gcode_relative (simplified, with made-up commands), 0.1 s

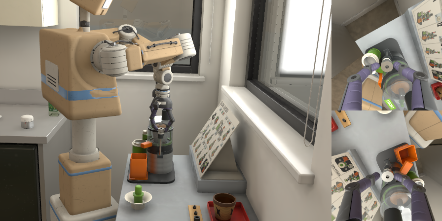R 345 -60 1015, 0 0 -100, -60 80 0, 32, tips 0 -24 146, 0 24 147. L 440 114 1014, 0 0 -100, 60 -80 0, 31, tips 0 24 146, 0 -24 146. Base. Camera -472 -1448 1525, 50 83 -26, 86 -51 4

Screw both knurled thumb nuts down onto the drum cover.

T1 G91 G1 X0.0 Y0.0 Z0.0 A0.0 B0.0 C13.0 S34.1
T2 G91 G1 X0.2 Y0.4 Z-0.2 A-0.1 B0.0 C12.8 S34.1
